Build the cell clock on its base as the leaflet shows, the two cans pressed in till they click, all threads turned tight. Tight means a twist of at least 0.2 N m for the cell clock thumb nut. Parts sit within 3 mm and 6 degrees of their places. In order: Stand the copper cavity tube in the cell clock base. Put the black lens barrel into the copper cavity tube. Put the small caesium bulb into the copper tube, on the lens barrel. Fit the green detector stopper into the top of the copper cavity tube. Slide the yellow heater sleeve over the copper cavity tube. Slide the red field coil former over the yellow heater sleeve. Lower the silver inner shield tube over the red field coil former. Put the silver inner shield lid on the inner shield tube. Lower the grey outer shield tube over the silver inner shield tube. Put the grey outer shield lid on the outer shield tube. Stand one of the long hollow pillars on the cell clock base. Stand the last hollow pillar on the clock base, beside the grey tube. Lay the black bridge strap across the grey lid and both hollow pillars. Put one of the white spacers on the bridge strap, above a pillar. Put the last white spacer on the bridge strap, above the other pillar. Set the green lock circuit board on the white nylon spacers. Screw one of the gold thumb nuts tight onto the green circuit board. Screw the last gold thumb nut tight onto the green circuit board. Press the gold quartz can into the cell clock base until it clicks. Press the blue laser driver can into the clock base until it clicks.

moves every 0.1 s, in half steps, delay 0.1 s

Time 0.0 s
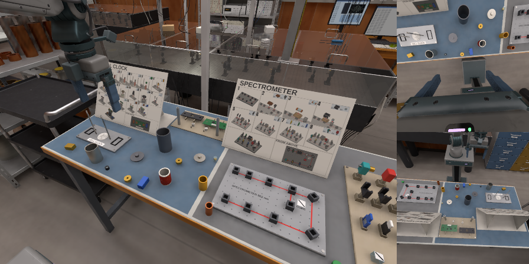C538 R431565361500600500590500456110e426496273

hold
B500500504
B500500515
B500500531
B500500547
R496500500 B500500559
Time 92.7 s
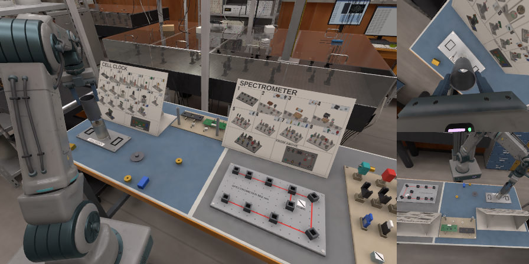C538 R382601424500600500590500544058e416523345

hold
hold
hold
hold
R500506500
R500518500
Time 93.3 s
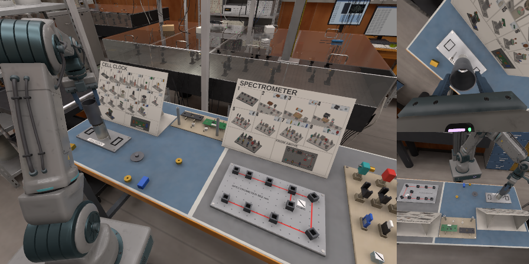C538 R382603424500600500590500544058e416523345

R500528500498500499500
R500532500
R500546500
R503560499e506512520
R503566499
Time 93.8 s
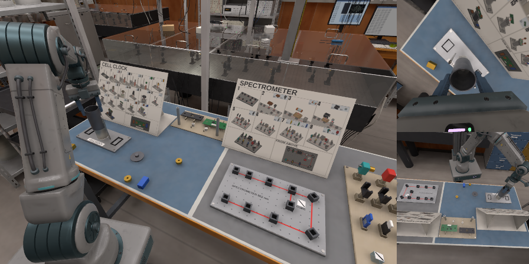C538 R382615424500600499590500544058e416525348

R502560501
R498544499
R498528499
R501512498
hold
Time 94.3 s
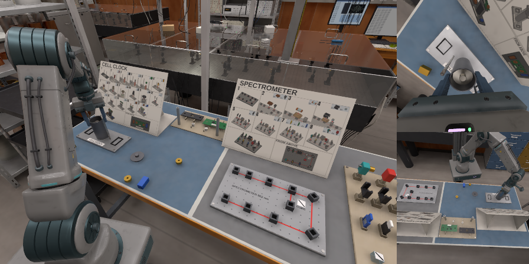C538 R382625424500600499590500544058e416528352

hold
R500498500500500500510
R500498500500500500507
hold
hold
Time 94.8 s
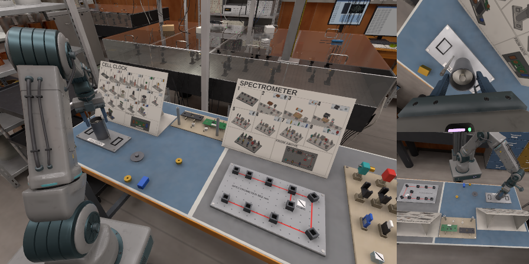C538 R382625424500600499590500544065e416528352

R501498498
R501482498
R501460498
R504434497
R511420492
R530432479
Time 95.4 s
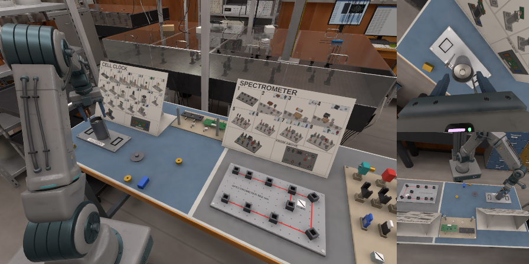C538 R383614424500600499590500544065e417525348

R550458464
R565486458
R565506456500500500467
R569530453
R575548449
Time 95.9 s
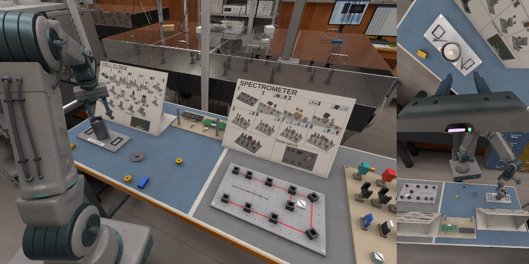C538 R396610415500600500590500545036e421519337

R580558448
R580560448
R580562445
R580562445
R578564448
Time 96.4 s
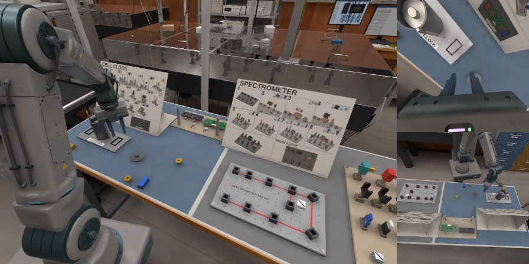C538 R418626400500600500590500545032e427515329

R572562452
R556552462
R536538475
R517520488
R504508495
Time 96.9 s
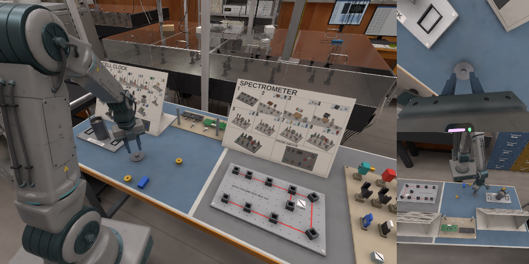C538 R431638392500600500590500545032e431516330

hold
hold
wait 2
R502512501
R501524503
R499532502
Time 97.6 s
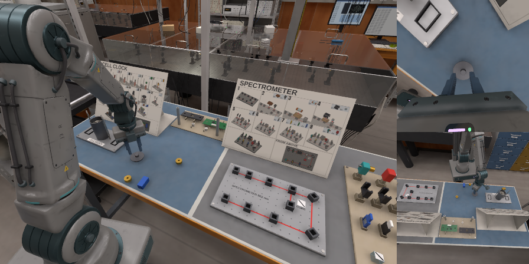C538 R431639392500600500590500545032e431516330

R500528500
R501518498
hold
hold
R500500500502500501478
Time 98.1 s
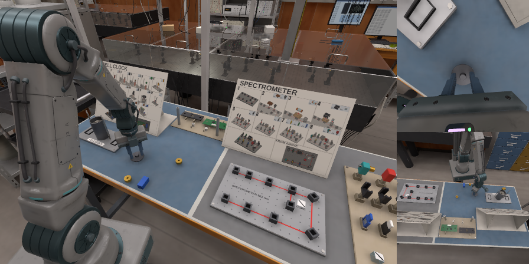C538 R431644392500600500590500544032e432518334

R500500500
R500500500500500500500
hold
hold
hold
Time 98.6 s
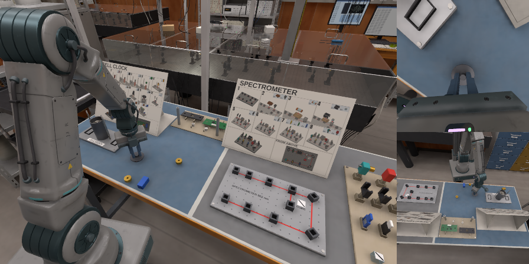C538 R431644392500600500590500544015e432518334

R500480500
R496460503
R481438513
R462426524
R445420536
R435420542
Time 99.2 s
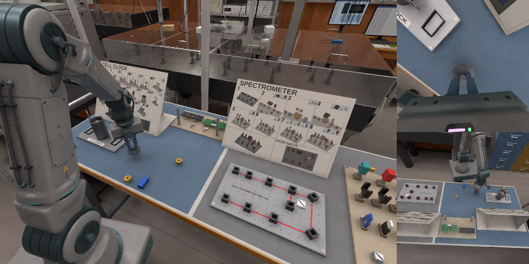C538 R426631395500600500590500544015e428515327

R431426547
R428428550
R428430550
R428432550
R428438548
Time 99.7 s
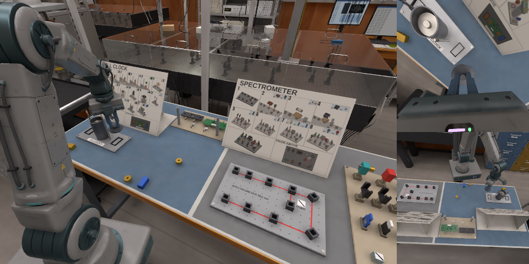C538 R410614406500600500590500544015e425515328

R432446545502500501500
R437466543
R438486541
R437500543
R438504541
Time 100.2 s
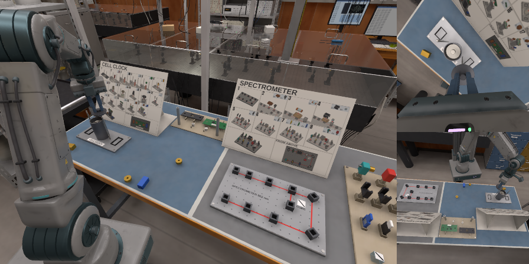C538 R391603418500600500590500544015e420520340

R454522531
R473542518
R489550508
R496544503
R499528502
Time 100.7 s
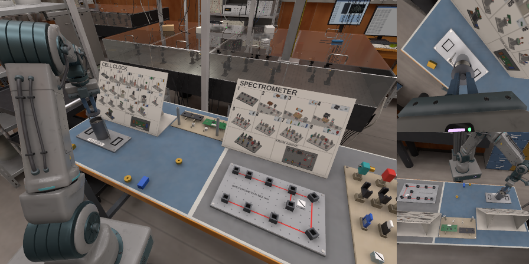C538 R382610424500600500590500544015e417524347

hold
hold
hold
hold
R500510500
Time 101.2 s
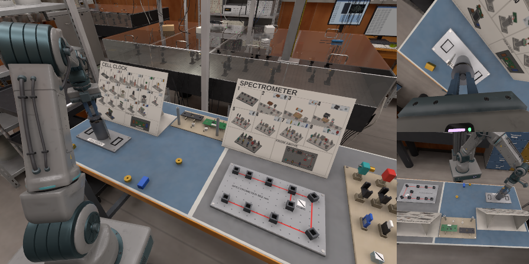C538 R382614424500600500590500544015e417525348

R500518500
R500522500
R500518500
R500512500
hold
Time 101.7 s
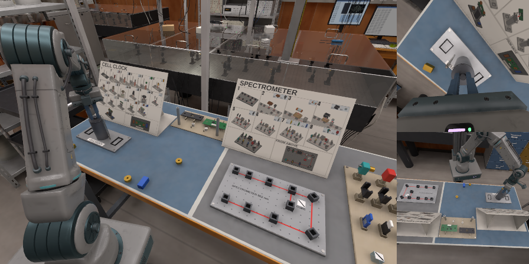C538 R382618424500600500590500544015e416526349

hold
hold
R501498498499500502510
R500500500499500502508
hold
R500500500
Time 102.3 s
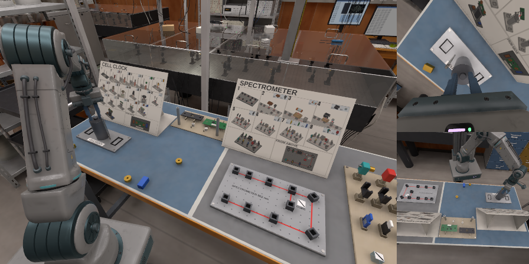C538 R382618424499600500590501544025e417526350

R501490498
R503472499
R514456498500498500500
R536448495502494501500
R564446491502490501500
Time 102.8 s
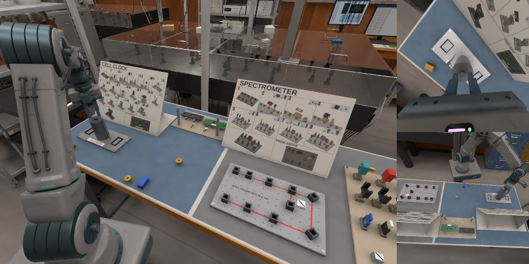C538 R384613424499600500589501545023e418524346

R587450489504484502500
R604454492504480502507
R611458495504478502500
R612462502504476502500
R610464511505474503500
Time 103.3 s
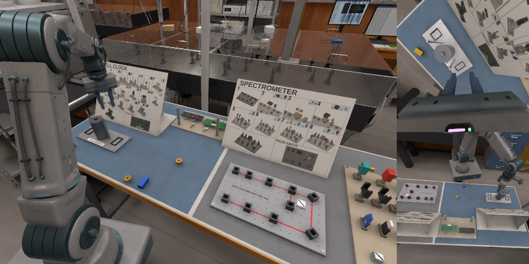C538 R408600423497600503581501559030e427518336

R609464517505474504500
R610464521505474504500
R608466529505474504500
R605466535505472504500
R604466543505472504500
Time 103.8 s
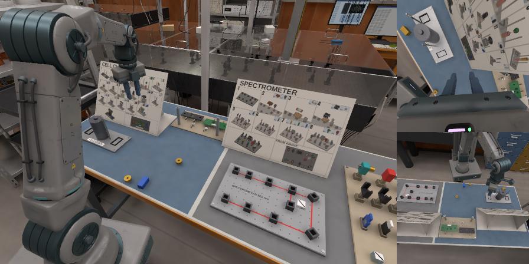C538 R433592427492599506567501574030e435519336

R601466548505474504500
R594470549503478504500
R582474550503480504500
R567492545503484504500
R551520538501488503500
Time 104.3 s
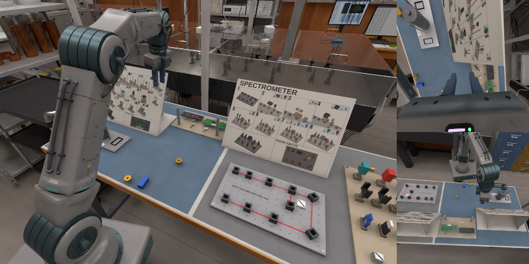C538 R457584439487599507549500587030e447528348

R541552531502490501500
R538582532502492501500
R533600529502494501500
R523610522500496500500
R513598511
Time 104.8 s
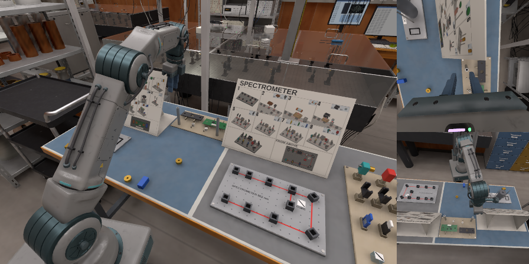C538 R469599448484598507541500591030e455539358

R505576503
R502546501502500501500
hold
R500502500
hold
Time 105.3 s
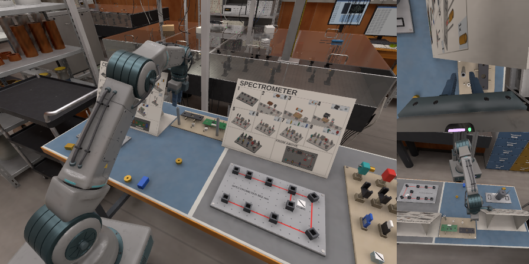C538 R470615449484598507540500592030e458543360

hold
hold
hold
R498500499
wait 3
R500510500
R502522501
R502536501
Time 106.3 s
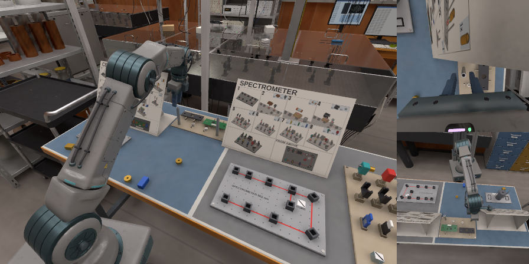C538 R470616449484598507540500592030e458543360

R502542501
R500540500
R500530500
R500516500
hold
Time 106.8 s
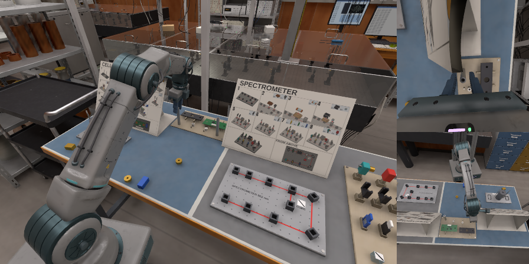C538 R470625449484598507540500592030e459545362

hold
R500498500500500500479
hold
hold
R498500499
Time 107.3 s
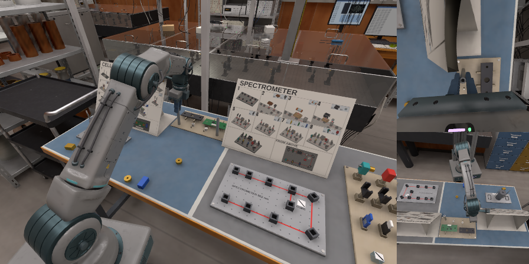C538 R470625449484598507540500592013e459545362

hold
hold
R500500500
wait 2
R500480500
R500458500
R500426500
R500404500
R498390499
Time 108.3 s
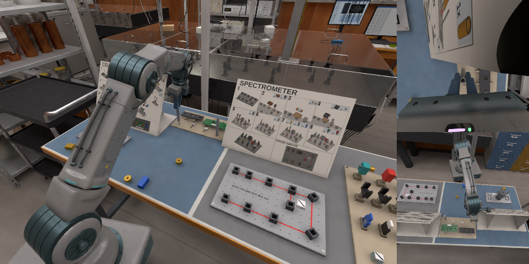C538 R470615449484598507540500592013e458542360

R496386498
R492388494
R484390488
R473392483
R464398478
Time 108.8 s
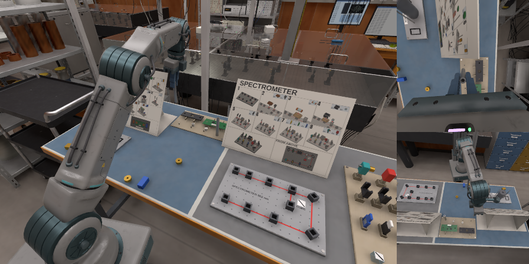C538 R469589448484598507540500592013e455540359

R461420475
R457444473
R442476468
R422500463500502500500
R408514456
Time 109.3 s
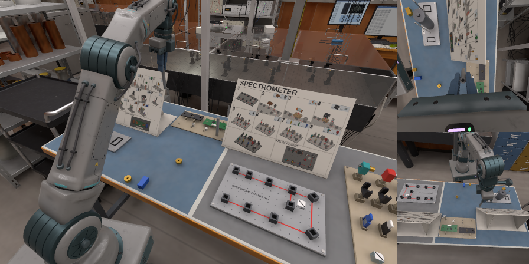C538 R458572442484598507540500592013e448532353

R399516456
R395518461
R392518466499502502500
R392516471
R391516477
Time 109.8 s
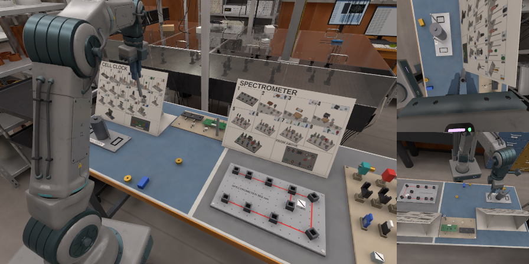C538 R429576431484598507542500591013e436520337

R391518483
R389518487500502500500
R388518493
R388518498
R389520505
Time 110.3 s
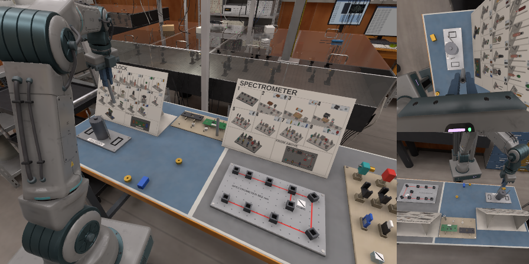C538 R401581427484598507543500590013e428519336

R389518509501502503500
R390518512
R397520515
R420520515
R447518513
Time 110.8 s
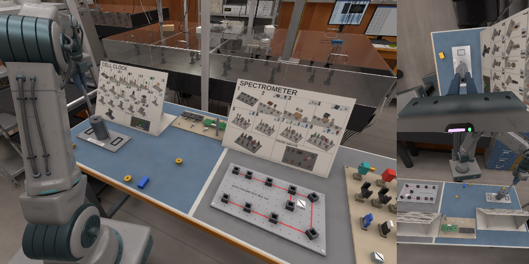C538 R376585429483598508543500590013e421522343

R475510506
hold
hold
hold
hold
hold
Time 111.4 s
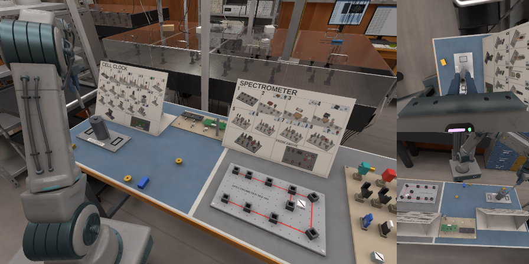C538 R369588431483598508544500590013e418524347

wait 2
R509506495
R516512494499500497500
R514516493
R505520498
R500532500
R502542501
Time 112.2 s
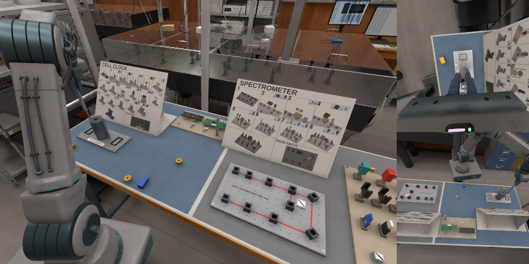C538 R371592430484598508544500590013e419524346

R502554501
R502560501
R500564500e507510517
R500566500
R500566500
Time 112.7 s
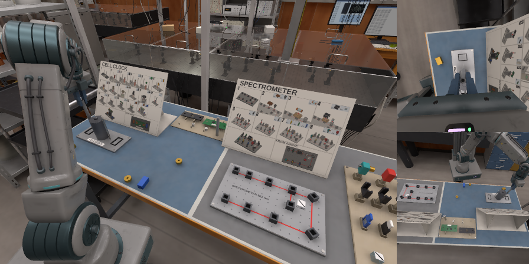C538 R371605430484598507543500590013e420525349

R500564500
R500560500
R501554498
R500540500
R500526500
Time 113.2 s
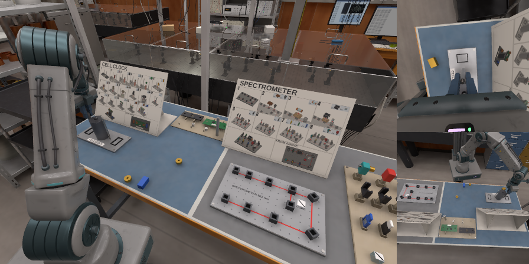C538 R371621430484598507544500590013e420529354

R500514500
hold
hold
R500500500500500500510
R500500500500500500508
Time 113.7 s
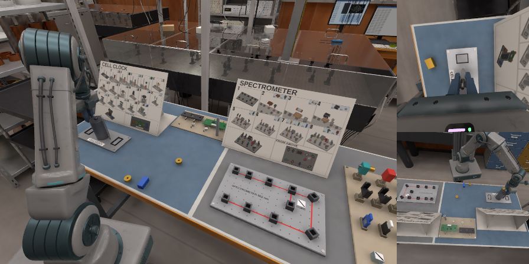C538 R371624430484598508544500590013e420529355

hold
hold
R502496501
R502480501
R500460500
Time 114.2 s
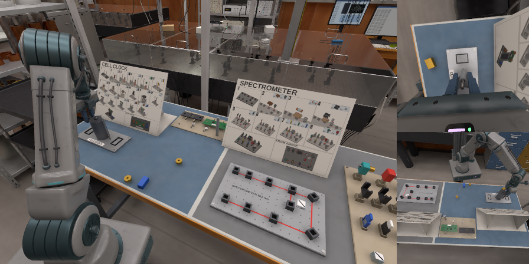C538 R371623430484598507544500590021e420529354

R499432497
R503418499
R516426499
R532448498
R563468499498500499500
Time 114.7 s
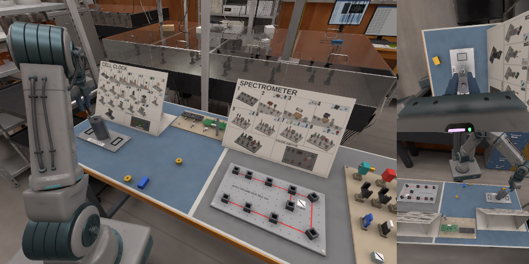C538 R373607430484598508543500590021e420526349

R590482497
R608492496497500496500
R614498494497500496509
R614504494498500495500
R615508495
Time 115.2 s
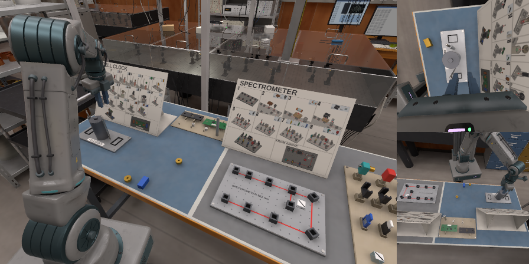C538 R400604429486599506543500590021e430522343

R615508495497500496500
R614506497497500496500
R614508497498500495500
R614508497498500495500
R614508494498500495500
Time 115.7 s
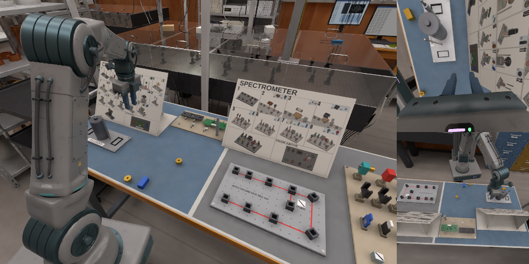C538 R429606428490599505543500590030e438522341

R613508496497500496500
R615508495498502495500
R617508496498500495500
R615508495498500495500
R615508495
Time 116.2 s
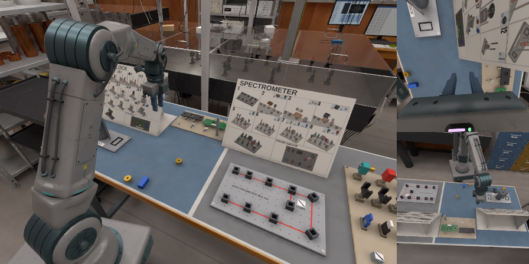C538 R459608427494600503543500590030e447524342

R614510497497500496500
R615510495498500495500
R614510494498500495500
R613510496
R614510497499500497500
